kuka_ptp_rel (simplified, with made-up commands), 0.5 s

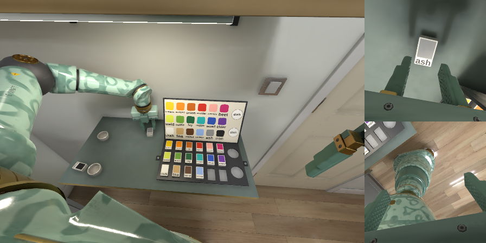R joints 108 49 -72 132 -111 131 -140, 294 -186 346, 0 0 -100, 0 -100 0, 110. L joints 98 56 -123 92 -108 72 -136, 457 368 56, -1 0 -100, 50 -87 -1, 41. Torso joints 426. Base. Head 24 46. Camera 112 33 565, 63 28 -72, 41 -91 0

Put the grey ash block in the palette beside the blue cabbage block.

R: PTP_REL {A1 0.00, A2 -0.08, A3 -0.02, A4 -0.05, A5 -0.02, A6 0.00, A7 0.03}
L: PTP_REL {A1 -1.00, A2 -0.46, A3 0.20, A4 -2.21, A5 0.88, A6 -0.69, A7 -1.54}
